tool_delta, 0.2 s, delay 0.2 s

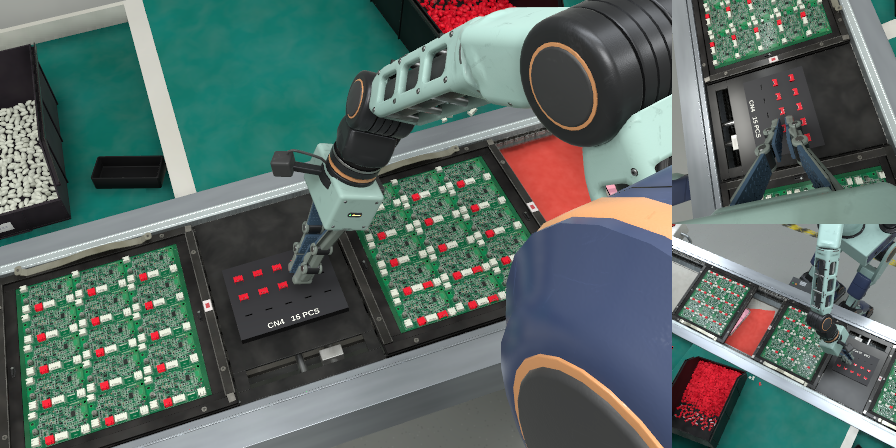R -92 823 583, -40 91 -13, -31 0 95, 8. Base. Camera 898, -4 78 62, 100 6 0

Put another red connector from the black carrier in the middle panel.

R452496470499504500498 B500500500
